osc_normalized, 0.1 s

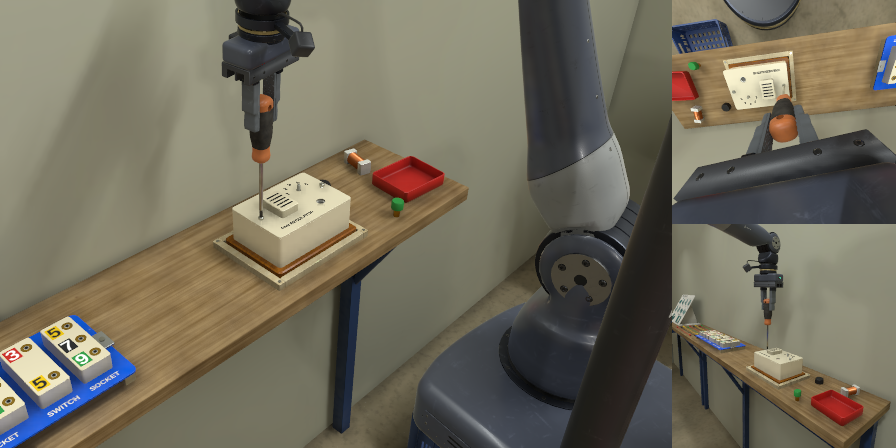R 523 138 252, 3 1 -100, -29 96 0, 31. Base. Camera -242 671 720, 61 -55 -57, -64 -76 4

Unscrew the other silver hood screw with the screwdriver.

[0.000, 0.000, 0.000, -0.005, -0.004, 0.349, 0.61, 0.000, 0.000, 0.000]
